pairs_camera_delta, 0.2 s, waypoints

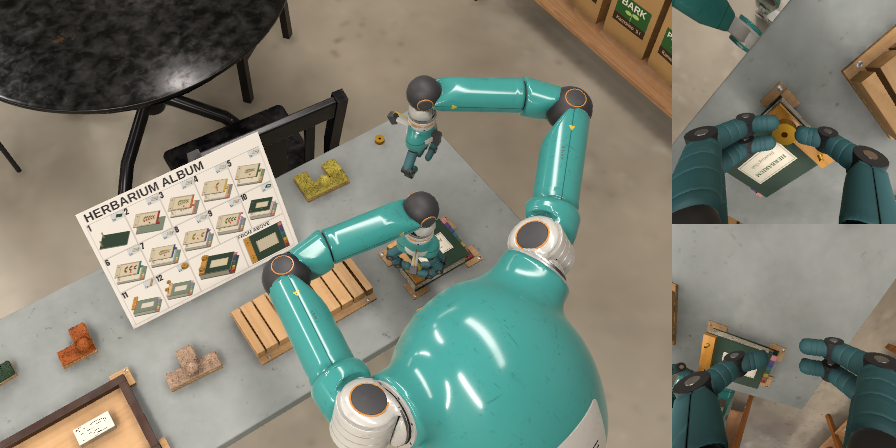R 189 -135 1848, 4 56 83, 53 -72 46, 30, tips 0 -24 129, 12 23 130, -12 23 130. L 177 102 1799, 4 56 83, -97 -18 17, 16, tips 0 19 130, 12 -13 131, -12 -15 131. Base. Camera 1620, -3 -55 -83

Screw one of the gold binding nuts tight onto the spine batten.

R: grip=+1 thumb thumb_x=+0 thumb_y=+0 thumb_z=-1 index index_x=+0 index_y=-1 index_z=+0 middle middle_x=+0 middle_y=-1 middle_z=+0 | L: position x=+0 y=+3 z=+4 grip=-15 thumb thumb_x=+0 thumb_y=-6 thumb_z=-2 index index_x=+0 index_y=+6 index_z=-3 middle middle_x=+0 middle_y=+8 middle_z=-5
